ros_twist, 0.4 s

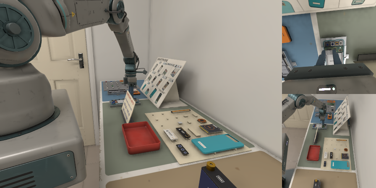R 536 453 47, 0 0 -100, -25 -97 0, 23. Base. Camera 148 -350 323, 48 83 -29, 87 -49 1

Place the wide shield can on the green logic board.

twist: {linear: {x: -0.001, y: 0.000, z: -0.010}, angular: {x: 0.00, y: 0.00, z: 0.00}}
gripper: {position: 0.022}
cmd_vel: {linear: {x: 0.000, y: 0.000}, angular: {z: 0.000}}
